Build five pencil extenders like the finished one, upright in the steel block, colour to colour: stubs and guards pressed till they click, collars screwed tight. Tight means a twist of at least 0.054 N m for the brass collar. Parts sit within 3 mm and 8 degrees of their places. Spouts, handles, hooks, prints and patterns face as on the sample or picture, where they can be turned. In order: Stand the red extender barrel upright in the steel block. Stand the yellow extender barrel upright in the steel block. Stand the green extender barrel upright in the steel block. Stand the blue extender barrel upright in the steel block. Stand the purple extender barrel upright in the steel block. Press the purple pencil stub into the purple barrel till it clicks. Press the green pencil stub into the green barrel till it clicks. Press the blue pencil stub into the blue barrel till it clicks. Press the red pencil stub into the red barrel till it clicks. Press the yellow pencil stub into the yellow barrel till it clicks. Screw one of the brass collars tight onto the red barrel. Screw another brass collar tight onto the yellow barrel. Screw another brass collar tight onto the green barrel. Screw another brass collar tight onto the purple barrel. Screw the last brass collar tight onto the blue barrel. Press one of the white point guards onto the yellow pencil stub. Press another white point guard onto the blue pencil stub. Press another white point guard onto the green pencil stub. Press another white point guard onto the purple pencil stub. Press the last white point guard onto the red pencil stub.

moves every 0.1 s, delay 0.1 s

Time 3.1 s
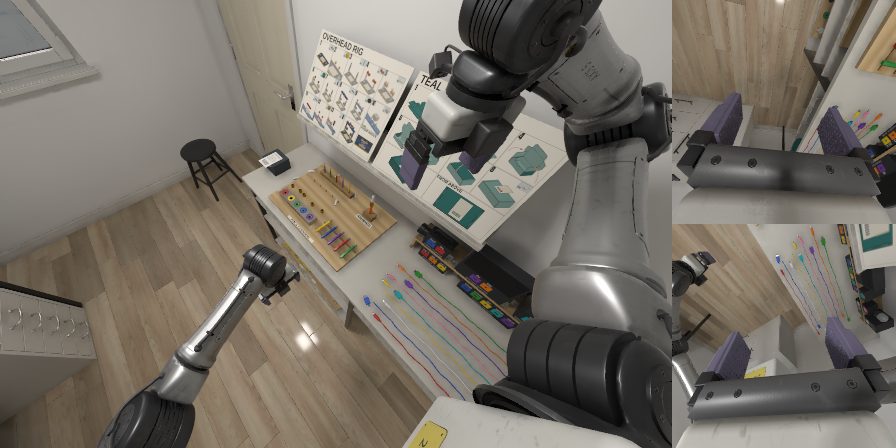C557 R539559313500600500595500531094e609552329 L460665302500600500575500566094e424622228 E459557

L526476493
L520488494
L511496497
L503499499
hold
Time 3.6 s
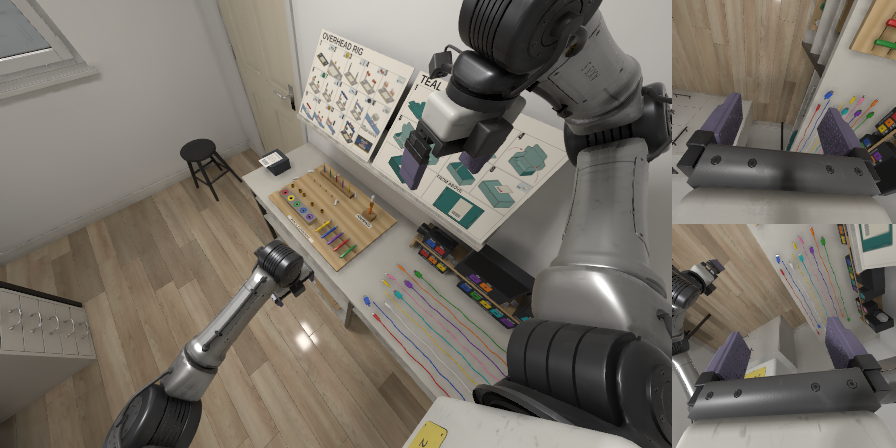C557 R539559313500600500595500531094e609552329 L471657299500600500575500566094e427621231 E459557

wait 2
B502500497
B505500491
B508500484
B512500478
B515500473
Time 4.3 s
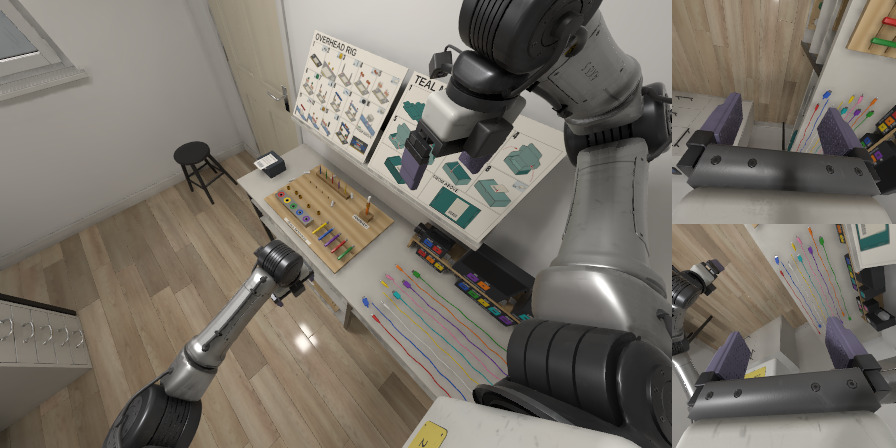C556 R539563313500600500595500530094e608556329 L470661300500600500576500566094e426625231 E459557

B519501467
B523502460
B527502454
B531503449
B535506445
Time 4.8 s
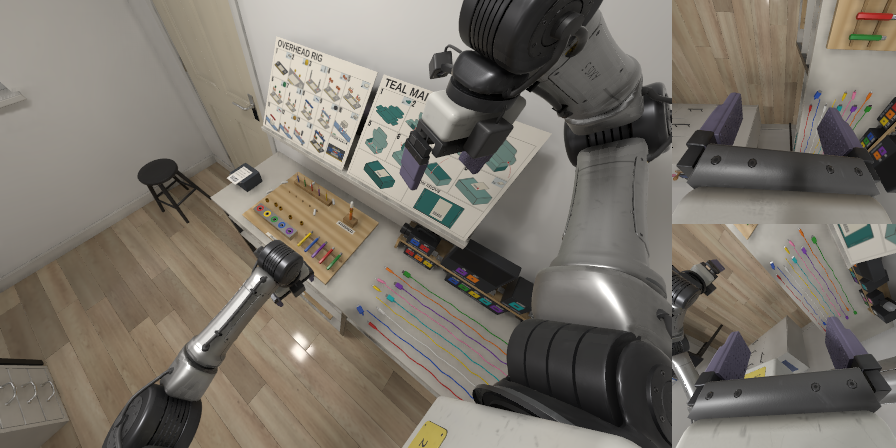C556 R540556315500600500596500529094e609549330 L471654302500600500576500564094e426618232 E459557

B539508440
B543510436
B546514431
B549518428
B552521425
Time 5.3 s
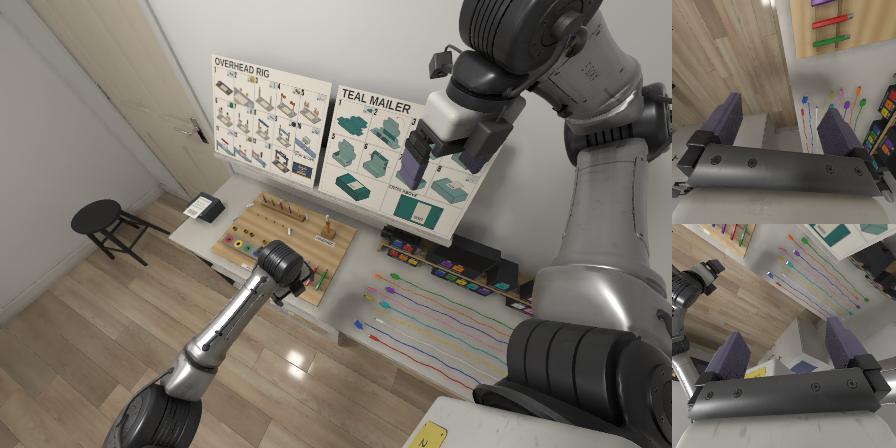C556 R540559312500600500596500529094e610552328 L471657301500600500577500564094e427621230 E459557

B554525422
B554530420
B554535418
B553539418
B552543416
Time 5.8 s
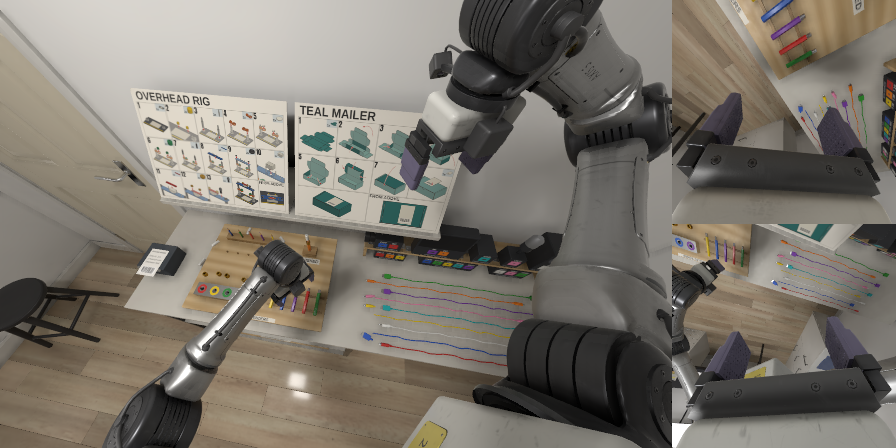C557 R539560311500600500596500528094e609553327 L470658300500600500578500563094e426622230 E459557

B549546416
B546549415
B542552416
B538553418
B534554419
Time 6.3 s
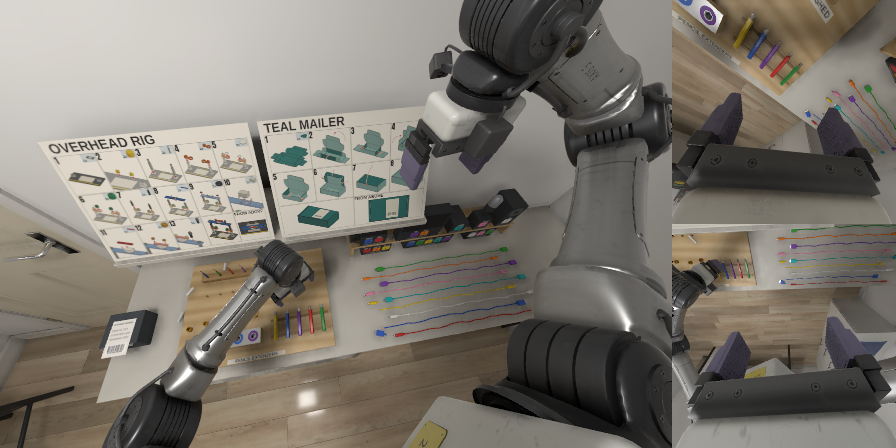C556 R538562314500600500596500528094e608554331 L469659303500600500577500563094e425624234 E459557

B529554421
B524552423
B519550426
B515548429
B512545433
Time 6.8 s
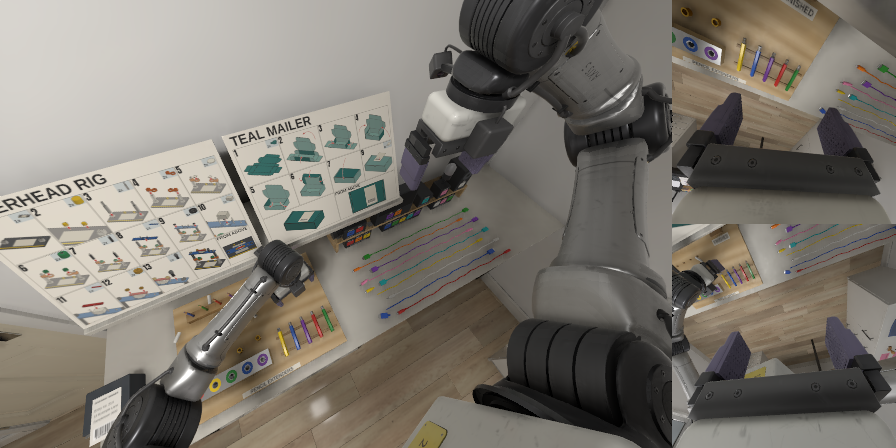C557 R539562311500600500596500528094e609554328 L470659300500600500577500563094e425623232 E459557

B509542437
B506538442
B503534447
B502530452
B501526457
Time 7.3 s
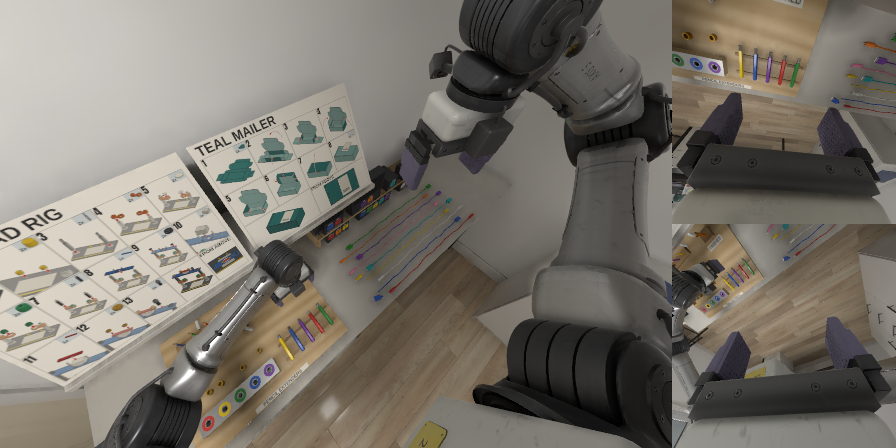C557 R542561311500600500596500529094e611553328 L473658298500600500576500565094e428622230 E459557

B499521463
B499517469
B500514475
B499510481
B499507487
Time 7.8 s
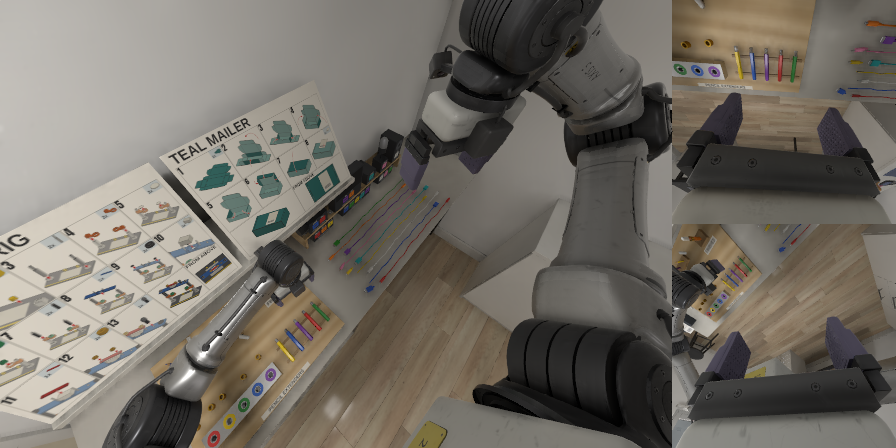C556 R538559314500600500595500531094e607551331 L469656300500600500575500566094e426620231 E459557

B500503493
hold
hold
hold
hold
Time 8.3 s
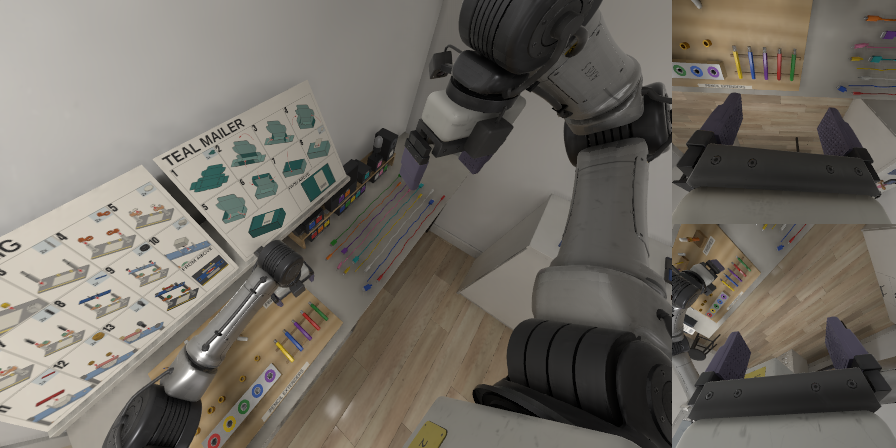C556 R535563310500600500595500532094e605555326 L467660296500600500575500566094e423624228 E459557

R500502500 L500502500
R500508500e500508500 L500508500e500508500
R500516500e500516500 L500516500e500516500
R500522500e500521500 L500522499e500521500
R500526500e502523499 L500526500e501523499
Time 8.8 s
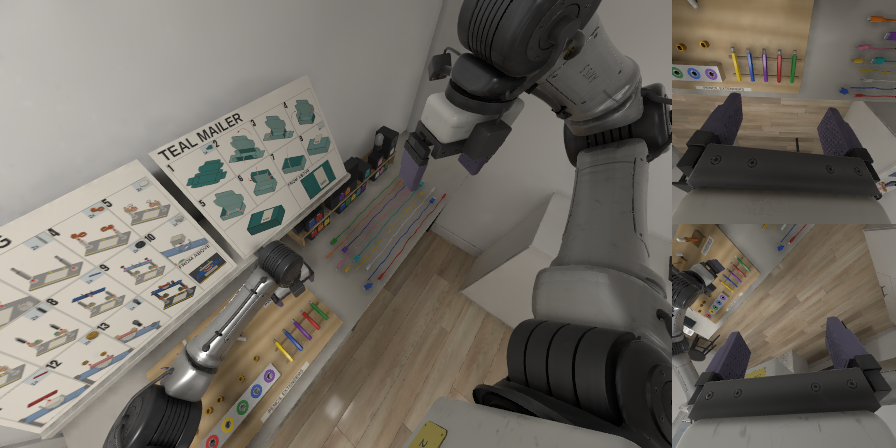C557 R539566313500600500595500532094e609557330 L471663299500600500575500567094e427626230 E459557

R500524500e501523500 L500524500e501523499
R500521500e500521500 L500522500e500521500
R500519500e500520500 L500519501e500520500
R500520500e500520500 L500519500e500520500
R500520500e500520500 L500519499e500520500
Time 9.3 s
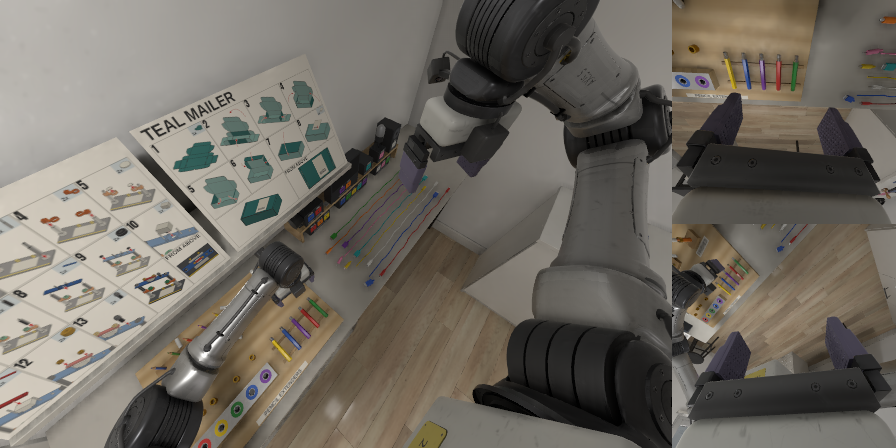C557 R543567310500600500595500531094e613558325 L474665297500600500575500566094e430627228 E459557

R500520500e500520500 L500520500e499520500
R500518500e499520500 L500519500e499520501
R500513500e498517501 L500513500e499517501
R500506500e498509501 L500506500e499509501
hold
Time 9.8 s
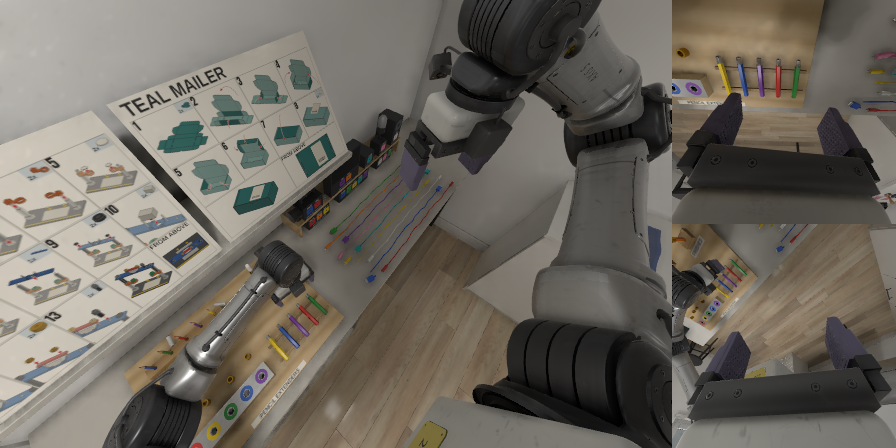C557 R541561313500600500595500530094e611553328 L472658299500600500576500565094e428622232 E459557

hold
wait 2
E501500
E513502
E537506
E568511
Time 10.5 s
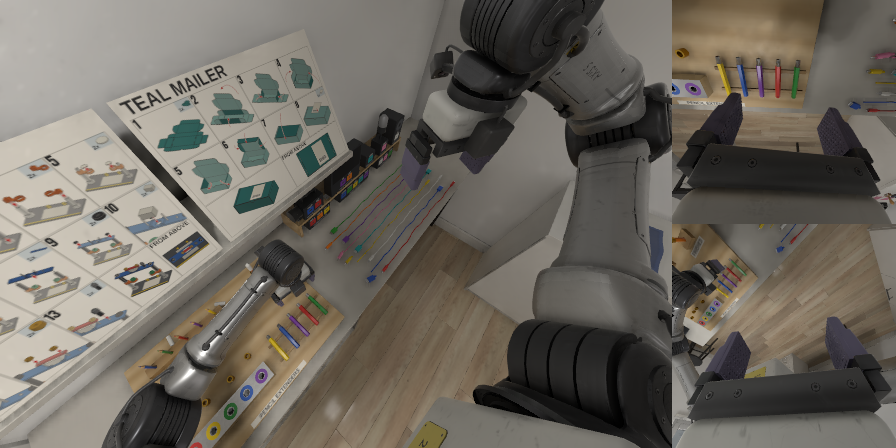C557 R541560312500600500595500530094e612553328 L473658300500600500576500565094e428622232 E459557

E599515
E626519
E645522
E654524
E652524
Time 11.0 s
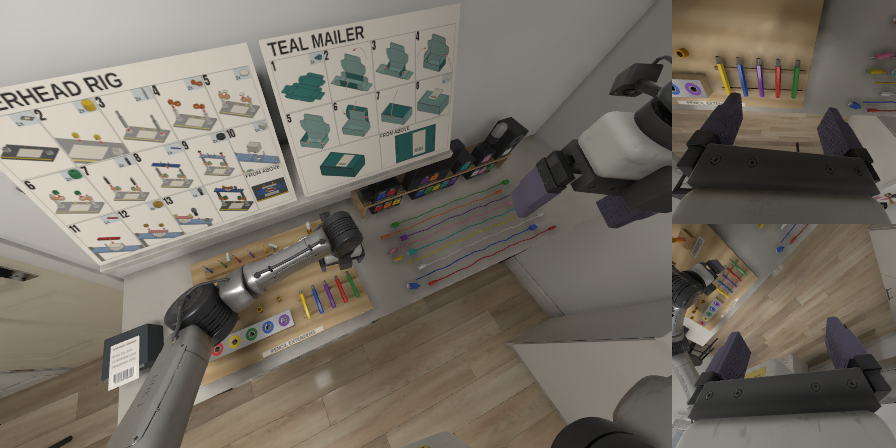C560 R572559289500600500599500485094e641551272 L504656308500600500597500525094e434620267 E490561

E640522
E619519
E590514
E556509
hold
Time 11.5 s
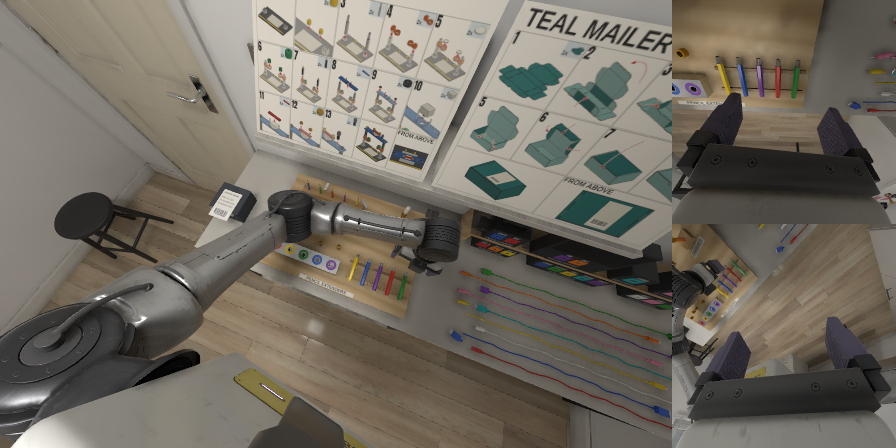C568 R591556226500600500562500422094e630548166 L555653286500600500588500452094e476618304 E531568

hold
hold
hold
hold
hold
L494511499493499504460
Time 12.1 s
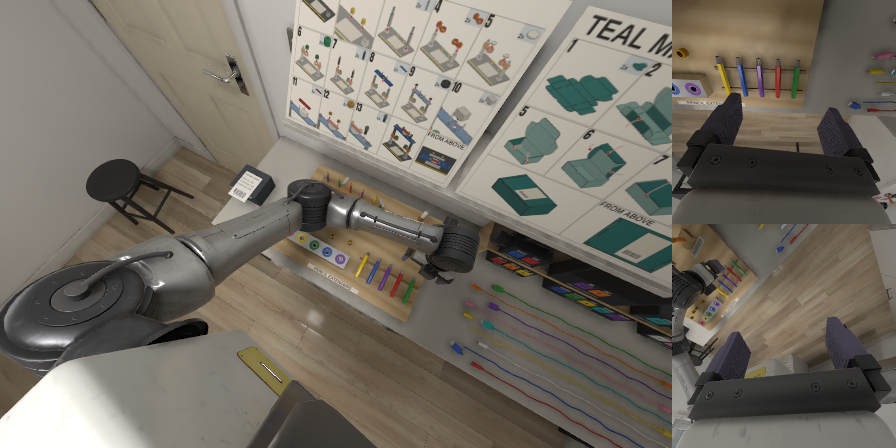C570 R589558213500600500550500413094e619550147 L561655277500600500580500440094e485619306 E537569

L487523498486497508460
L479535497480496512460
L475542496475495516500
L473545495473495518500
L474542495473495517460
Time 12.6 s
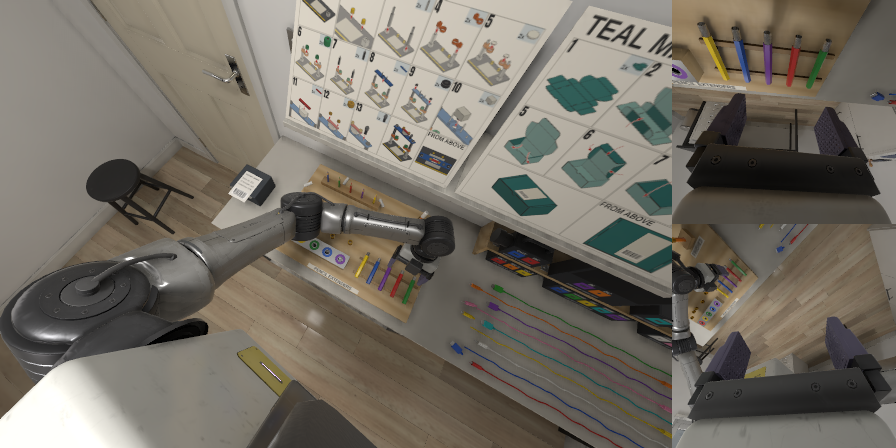C570 R589558213500600500550500413094e619550147 L552672275481592466584498446081e480627302 E537569

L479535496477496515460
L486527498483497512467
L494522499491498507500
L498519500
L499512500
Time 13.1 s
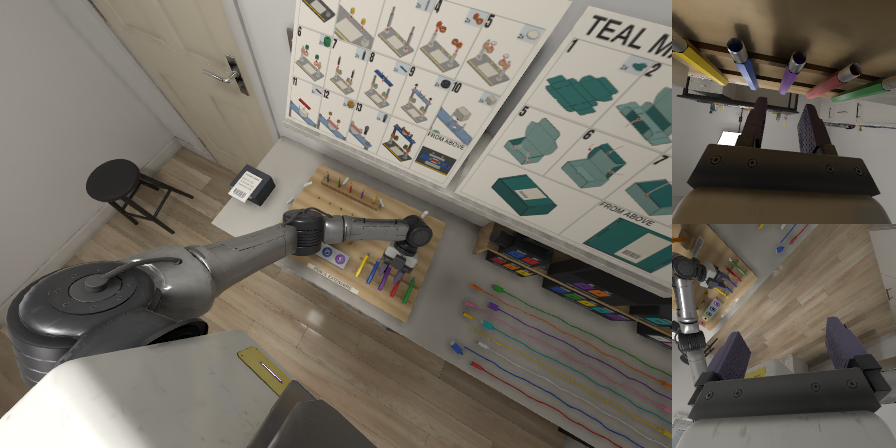C570 R589558213500600500550500413094e619550147 L543688274466570438588500452036e480634294 E537569

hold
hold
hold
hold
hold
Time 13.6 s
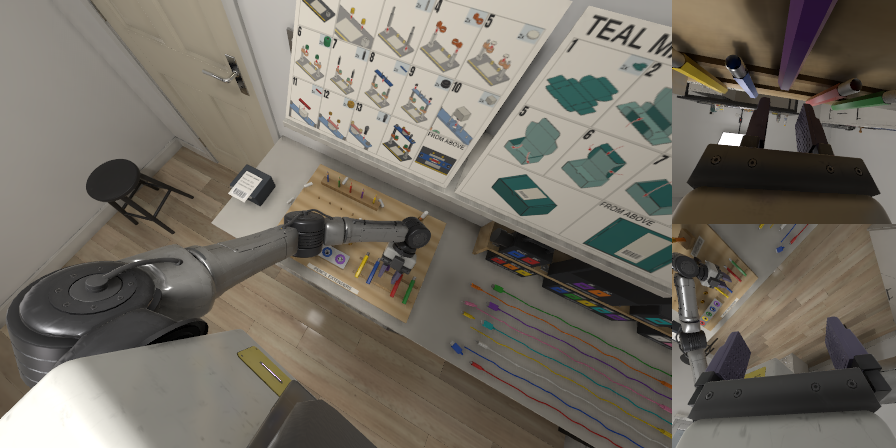C570 R589558213500600500550500413094e619550147 L543690274466571438588500452034e481634293 E537569

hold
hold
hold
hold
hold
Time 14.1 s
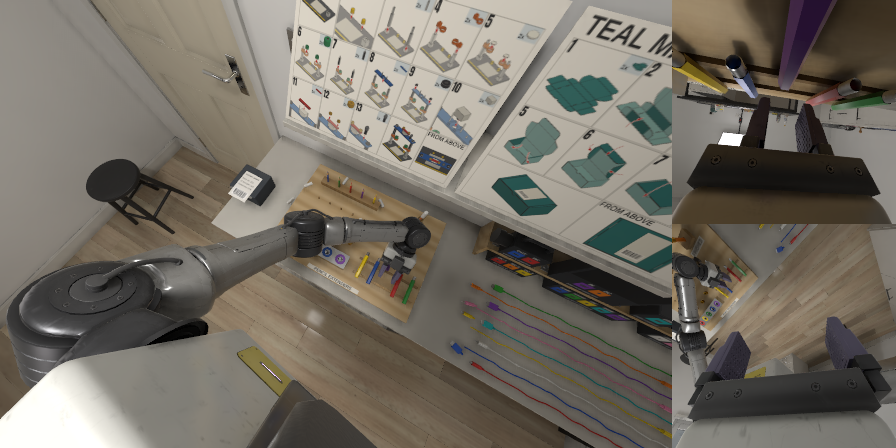C570 R589558213500600500550500413094e619550147 L543690274466571438588500452034e481634293 E537569

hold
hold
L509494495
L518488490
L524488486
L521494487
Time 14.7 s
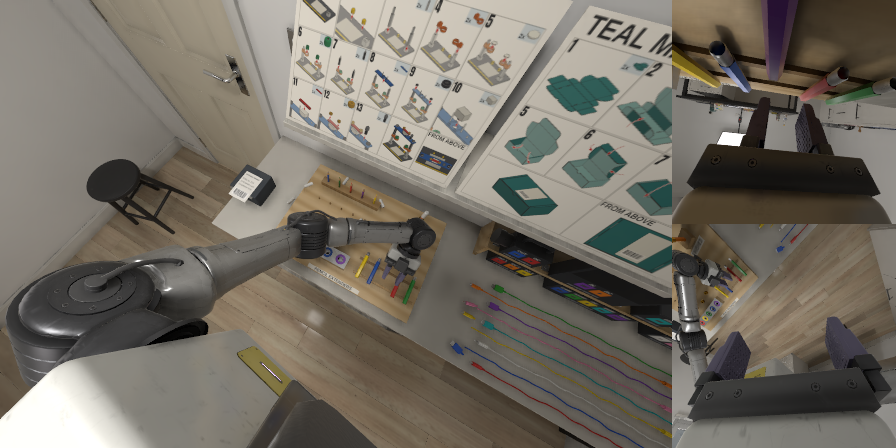C570 R589558213500600500550500413094e619550147 L547687272466571438588500452034e485633292 E537569

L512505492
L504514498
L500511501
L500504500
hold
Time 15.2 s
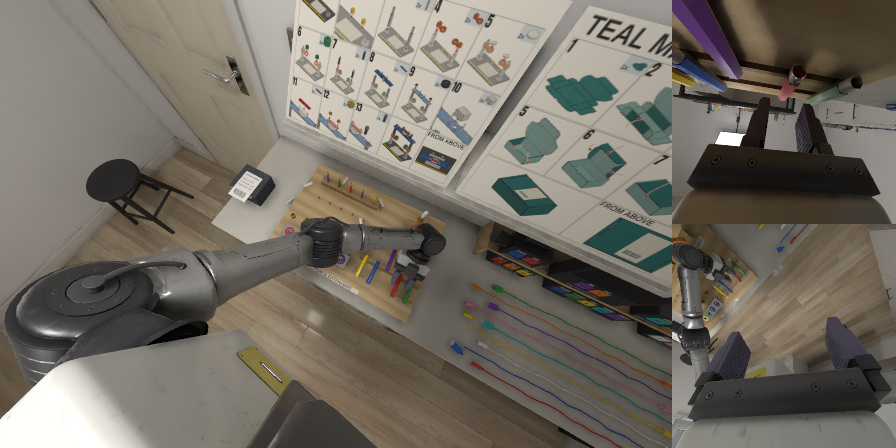C570 R589558213500600500550500413094e619550147 L553690268466571438588500452034e492630287 E537569

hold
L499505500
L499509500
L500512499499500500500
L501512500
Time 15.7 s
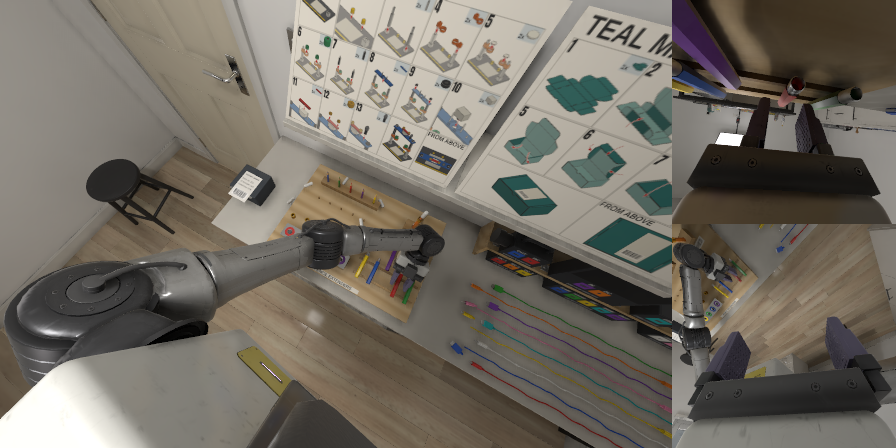C570 R589558213500600500550500413094e619550147 L553692268466571438588500452034e493630286 E537569

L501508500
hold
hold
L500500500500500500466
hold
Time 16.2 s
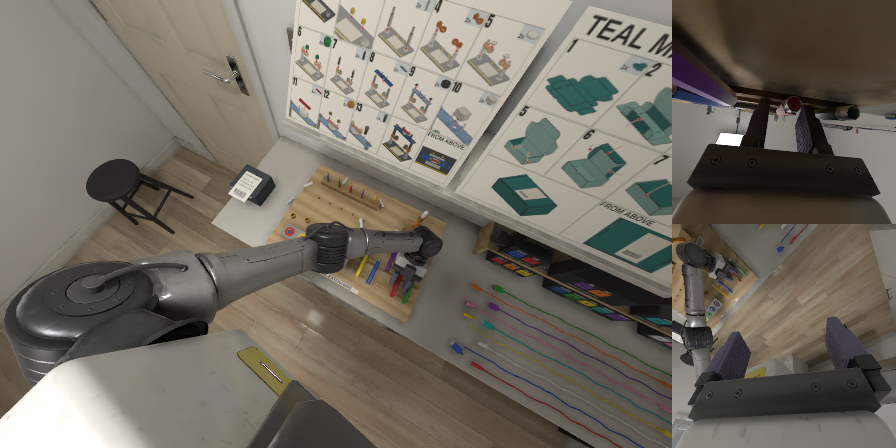C570 R589558213500600500550500413094e619550147 L553695268466570438588500452034e495630283 E537569

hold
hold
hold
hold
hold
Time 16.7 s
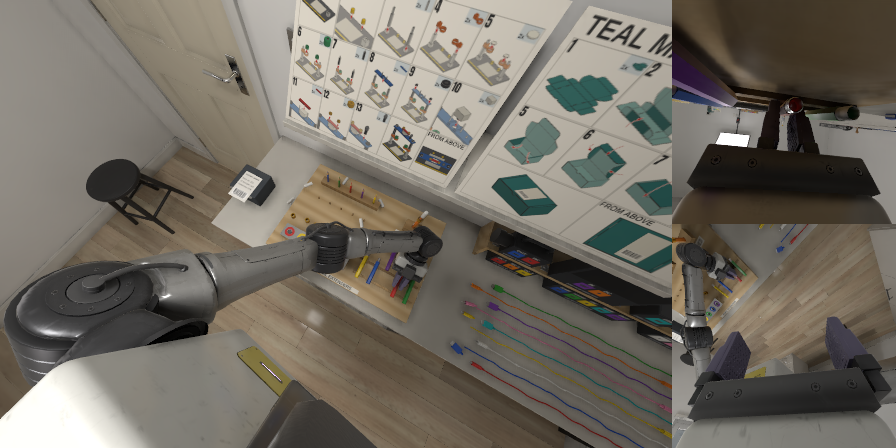C570 R589558213500600500550500413094e619550147 L553695268466570438588500452013e495630283 E537569

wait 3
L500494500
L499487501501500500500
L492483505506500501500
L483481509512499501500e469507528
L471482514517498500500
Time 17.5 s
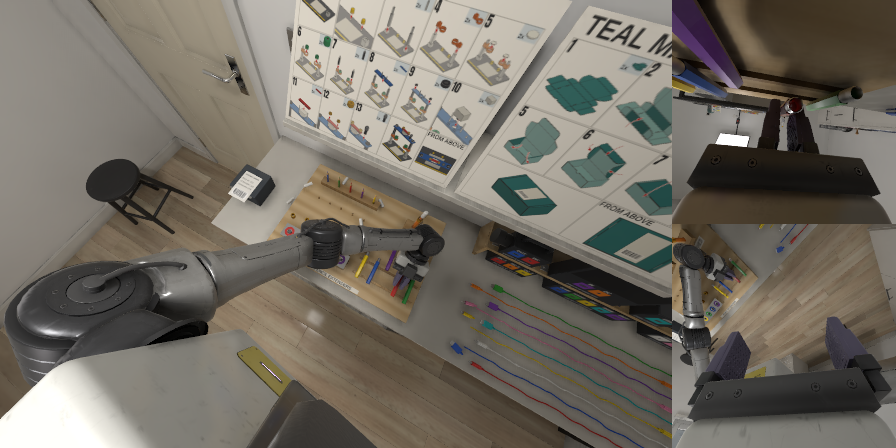C570 R589558213500600500550500413094e619550147 L552691269466573441588502452013e491631287 E537569

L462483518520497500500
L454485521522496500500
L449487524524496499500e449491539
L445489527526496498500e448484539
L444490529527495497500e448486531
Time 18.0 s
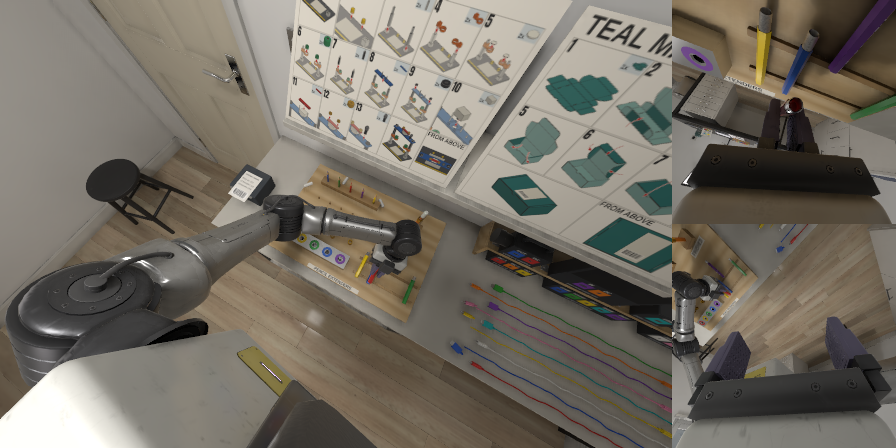C570 R589558212500600500550500413094e619550147 L530682279469591471590518462013e464632307 E537569

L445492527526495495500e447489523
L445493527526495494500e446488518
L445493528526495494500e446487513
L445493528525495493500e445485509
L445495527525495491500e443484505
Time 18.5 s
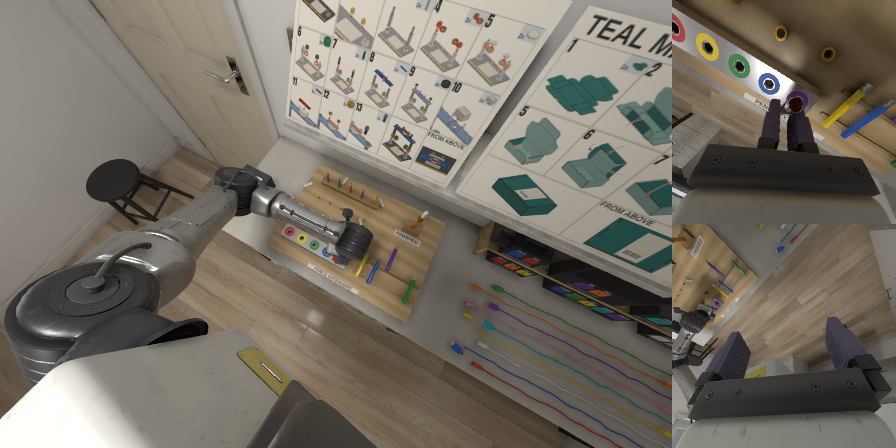C570 R589558213500600500550500413094e619550147 L500677295479596517596524482013e435625319 E537569

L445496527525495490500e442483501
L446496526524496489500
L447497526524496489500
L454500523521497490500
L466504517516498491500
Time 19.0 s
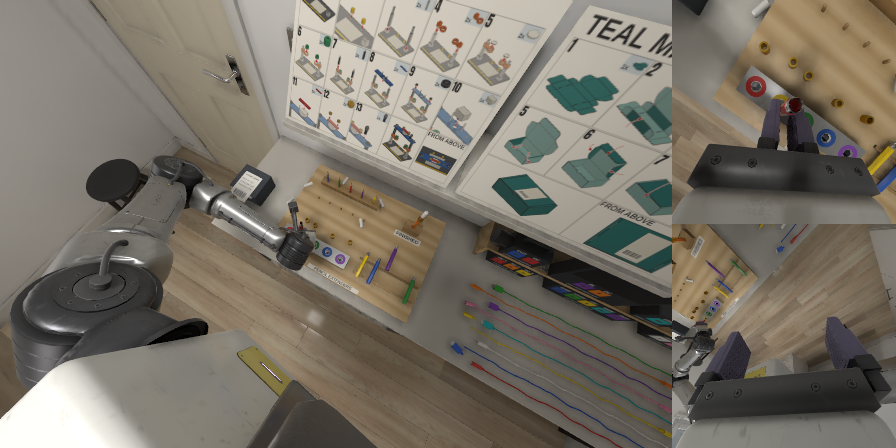C570 R589558213500600500550500413094e619550147 L470675309493581558600509499013e403615318 E537569

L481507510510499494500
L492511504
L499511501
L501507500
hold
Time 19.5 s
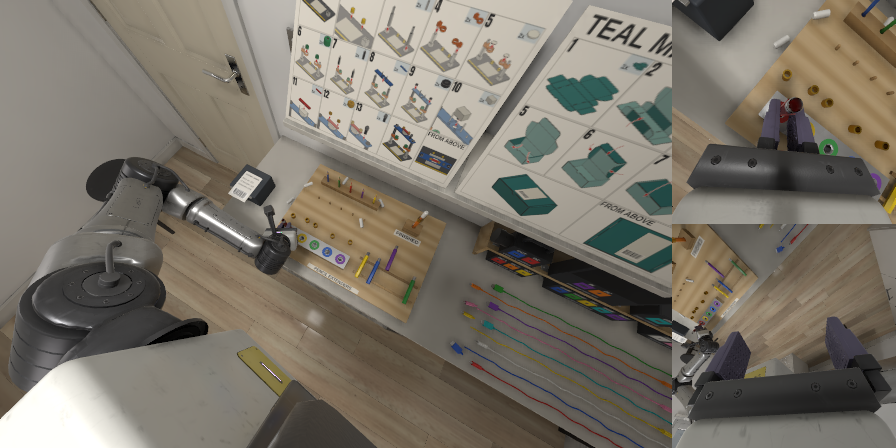C570 R589558213500600500550500413094e619550147 L460679314499571570600500502013e393613314 E537569

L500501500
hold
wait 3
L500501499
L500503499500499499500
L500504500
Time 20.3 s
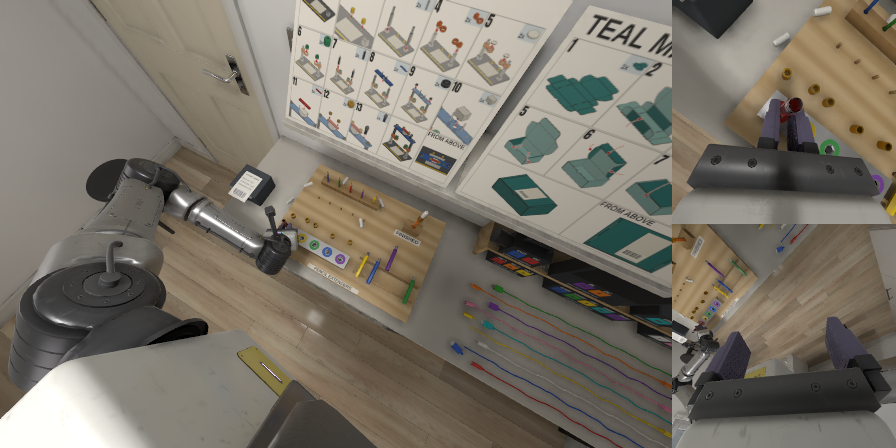C570 R589558213500600500550500413094e619550147 L460680314499572570600500502013e393613314 E537569

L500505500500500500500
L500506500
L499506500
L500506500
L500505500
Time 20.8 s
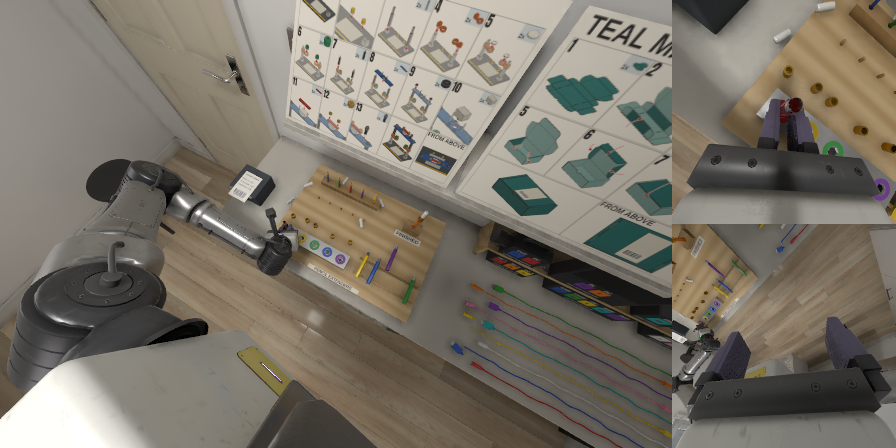C570 R589558213500600500550500413094e619550147 L460683314499571570600499502013e394615314 E537569

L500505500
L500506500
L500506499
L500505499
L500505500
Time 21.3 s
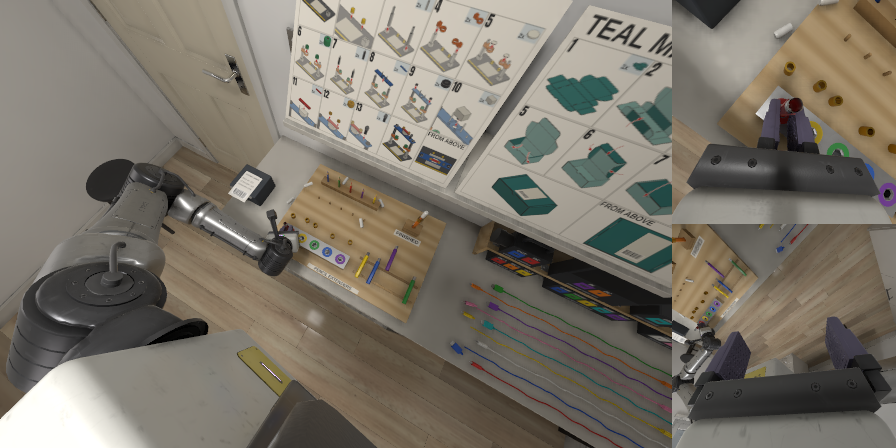C570 R589558213500600500550500413094e619550147 L460686314499571570600499502013e394616313 E537569

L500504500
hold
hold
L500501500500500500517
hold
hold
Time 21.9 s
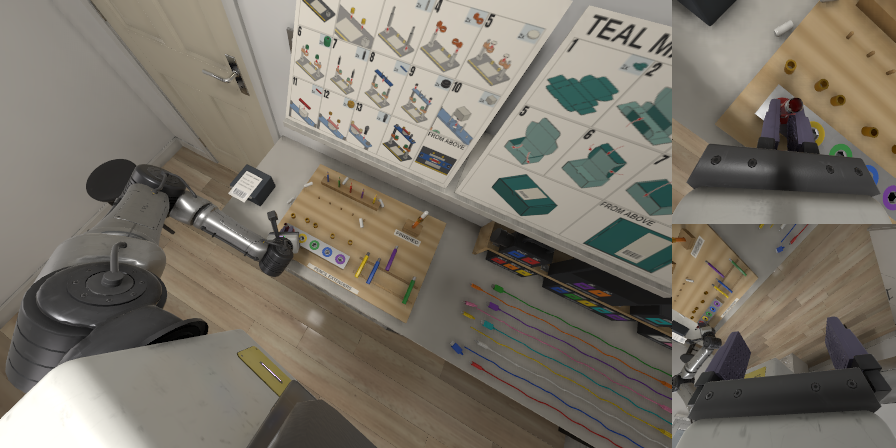C570 R589558213500600500550500413094e619550147 L460687314499571570600500502013e395617313 E537569

hold
hold
hold
L500496497
L500490493
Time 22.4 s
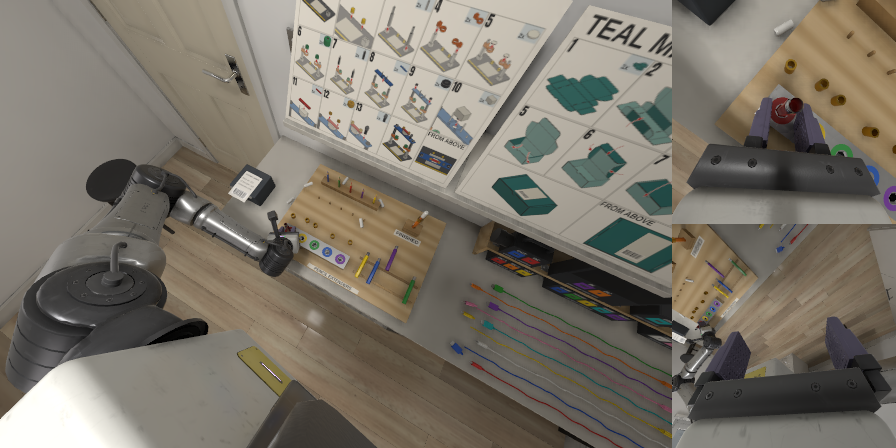C570 R589558213500600500550500413094e619550147 L460688314499571570600500502030e395617313 E537569

L500481489
L500470484e498494503
L508470482495501503500
L524483482484502509500
L539496483476503513504
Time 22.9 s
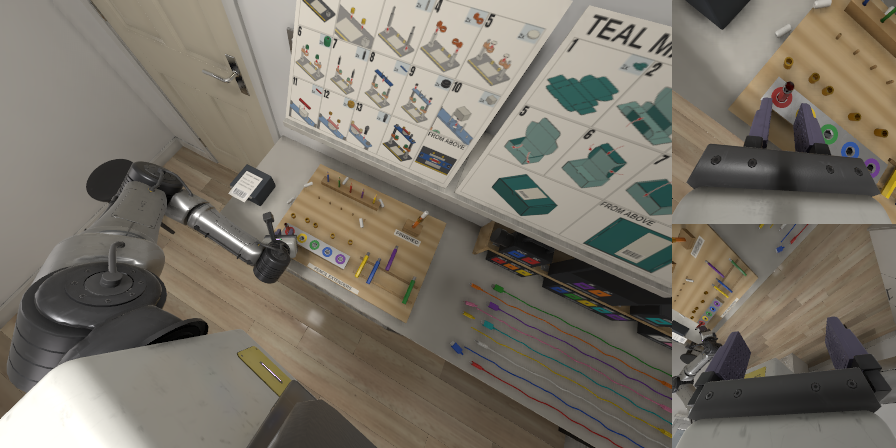C570 R589558213500600500550500413094e619550147 L461676307498574568600501502030e395615314 E537569

L545502483472505514500e547512513
L546505483470506514500
L546506484468506513500
L547507483468506511500
L546507483468507508500
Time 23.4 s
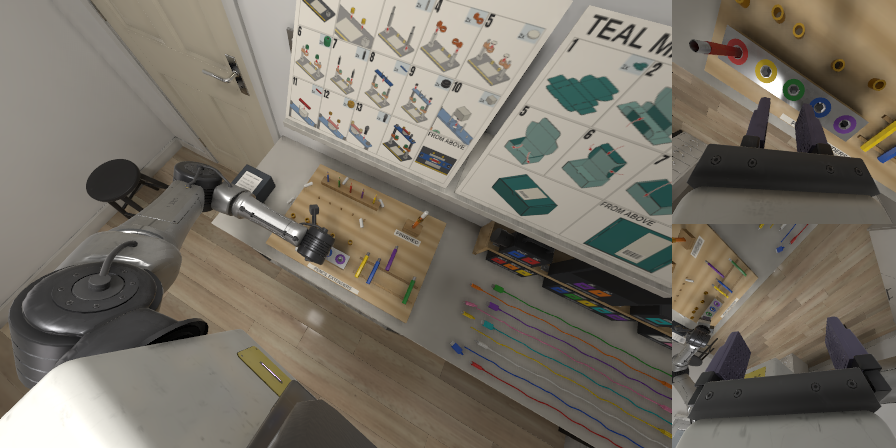C570 R589558213500600500550500413094e619550147 L484677298480595523596523485034e419622319 E537569

L546507483467507507500
L546507483467506505500
L547507484467506503500
L545508485468505502500
L540510486470504501500
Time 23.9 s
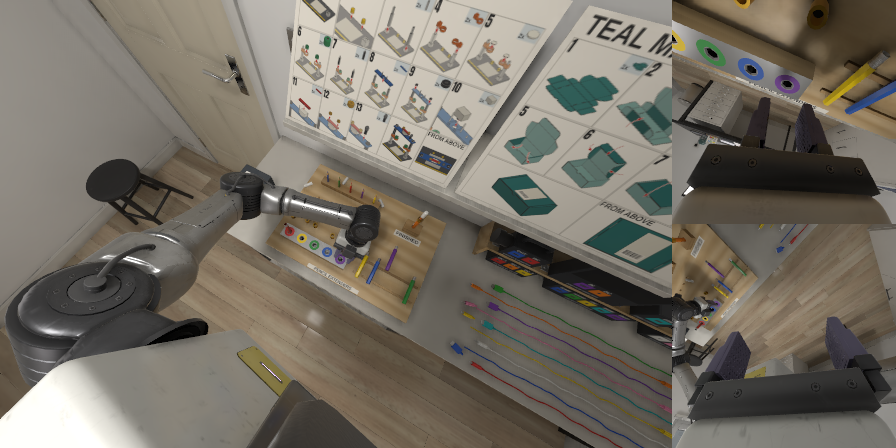C570 R589558213500600500550500413094e619550147 L510681289469589468590517460034e444628316 E537569

L531511489475503500500
L519514493484502500500
L508517498493501500500
L501516500
L499509501
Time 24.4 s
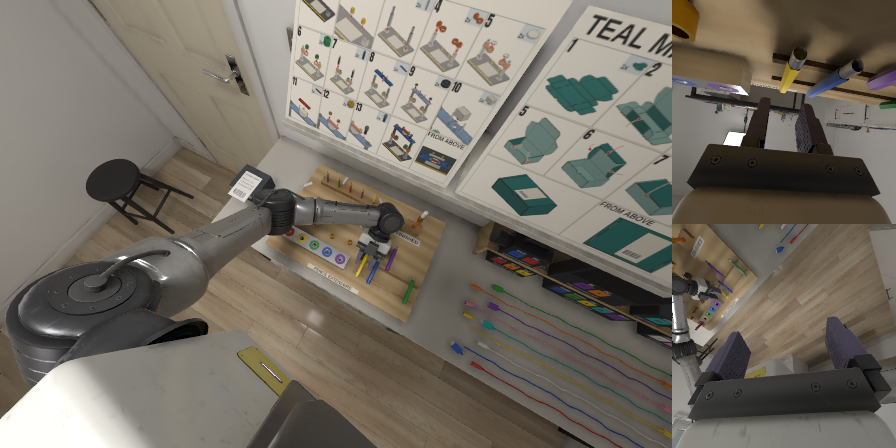C570 R589558213500600500550500413094e619550147 L524687284465570438587500451034e462633307 E537569

hold
hold
hold
L500505500
L500510500500499500500
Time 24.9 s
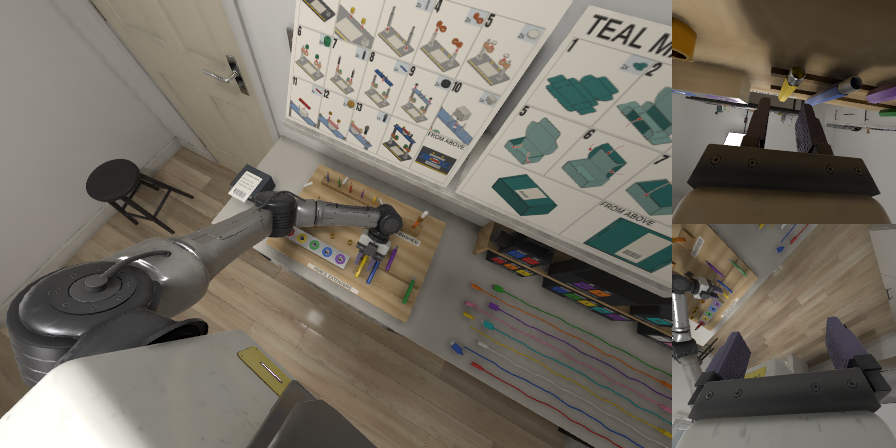C570 R589558213500600500550500413094e619550147 L524690284465571438587500451034e462633307 E537569

L500512499
L500512500
L500508500
hold
hold
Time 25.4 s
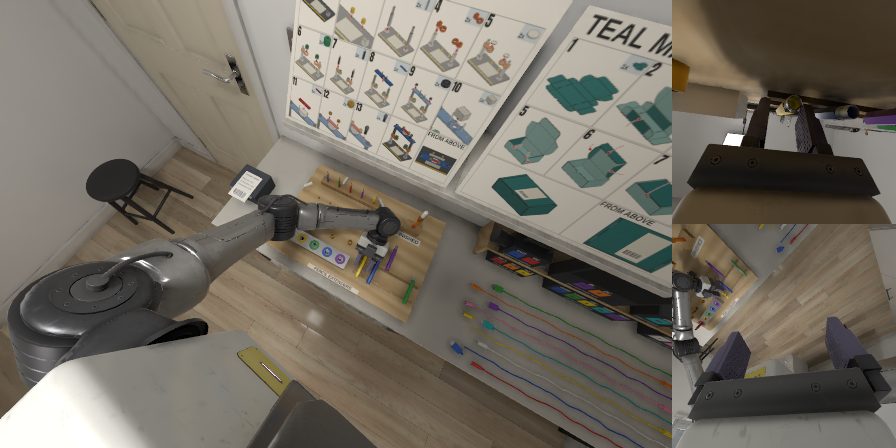C570 R589558213500600500550500413094e619550147 L524695284466570438588500452034e463635305 E537569

L500500500500500500466
hold
hold
hold
hold
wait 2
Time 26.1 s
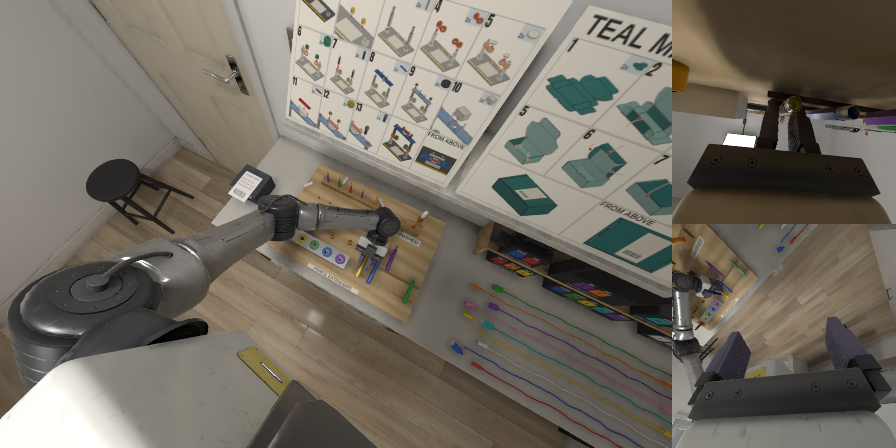C570 R589558213500600500550500413094e619550147 L524695284466570438588500452013e463635304 E537569

hold
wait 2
L500494500
L499488500501500500500e495494508
L496483503508499500500
L490481506516498500500
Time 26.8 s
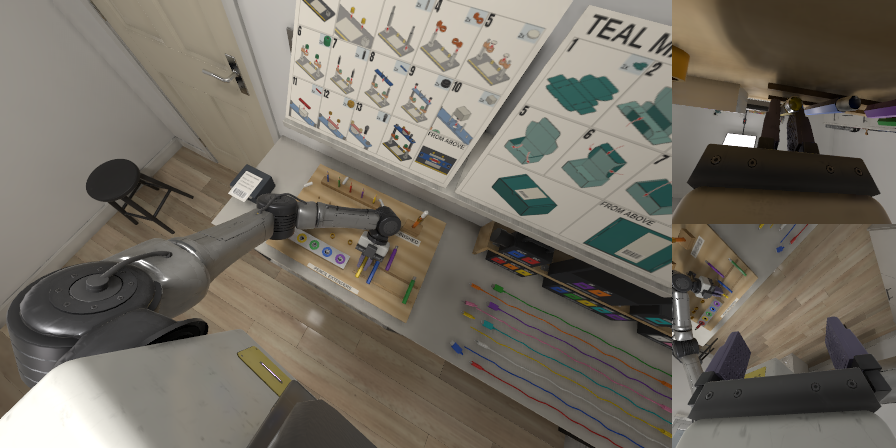C570 R589558213500600500550500413094e619550147 L524693284466571438588501452013e463634306 E537569

L479479510525497500500
L468479515531495499500
L460481518534494498500
L457484518535494496500
L457487518535493494500
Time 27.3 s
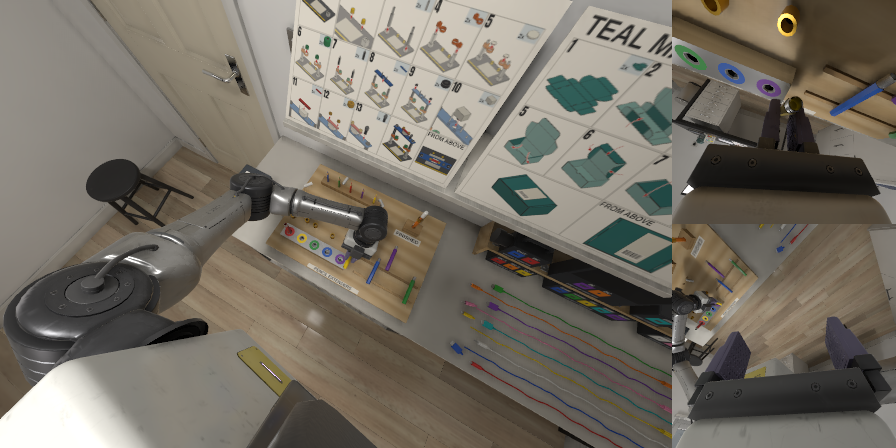C570 R589558213500600500550500413094e619550147 L511682291471593477591520464013e445627317 E537569

L456489519535493492500
L455491519534493490500
L456492519534493488500
L457494519533493487500
L459496518531494486500e460492494
